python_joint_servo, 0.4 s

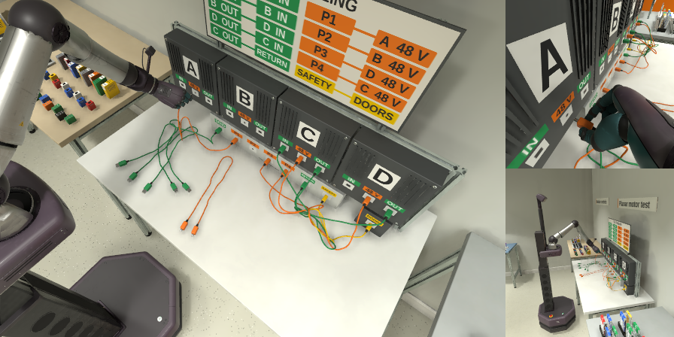R joints -15 61 8 82 94 -48 0, 694 89 972, 58 9 -81, 16 -99 0, 3, tips 16 35 124, 16 60 125, 7 45 63, -10 43 56, -22 42 51. Torso joints 824. Base. Camera 145 -603 1760, 47 32 -83, 60 -80 3
arm.servo_j([-0.267, 1.064, 0.134, 1.440, 1.638, -0.846, 0.006])
arm.gripper.move(0.003)
arm.move_thumb(0.016, 0.035, 0.124)
arm.move_index(0.016, 0.060, 0.125)
arm.move_middle(0.007, 0.045, 0.063)
arm.move_ring(-0.010, 0.043, 0.056)
arm.move_little(-0.022, 0.042, 0.051)
torso.move(0.824)
base.move(0.000, 0.000, 0.000)

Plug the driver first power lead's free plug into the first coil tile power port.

arm.servo_j([-0.230, 1.092, 0.175, 1.340, 1.730, -0.875, -0.162])
arm.gripper.move(0.000)
arm.move_thumb(0.018, 0.046, 0.121)
arm.move_index(0.018, 0.049, 0.122)
arm.move_little(-0.021, 0.041, 0.051)
